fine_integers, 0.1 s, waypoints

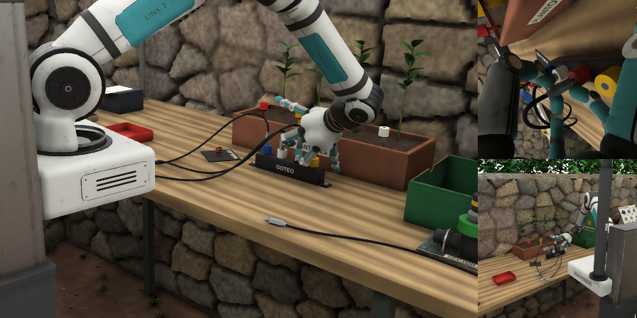R 643 -8 84, 13 80 -59, -92 -11 -36, 22, tips 0 -18 132, 113 -37 129, 16 15 134, -11 14 133, -111 -36 131. Base. Camera -331 -832 476, 65 69 -33, 73 -68 4
64262,-822,8381,-18122,13346,5185,2224,0,-1775,13244,11311,-3681,12891,1615,1539,13431,-1063,1364,13263,-11125,-3625,13069,0,0,0

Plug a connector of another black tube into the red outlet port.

64323,-791,8749,-18231,13392,5169,2351,0,-1775,13223,11237,-3656,12872,1863,1429,13545,-1148,1377,13247,-11279,-3684,12910,10,-89,1
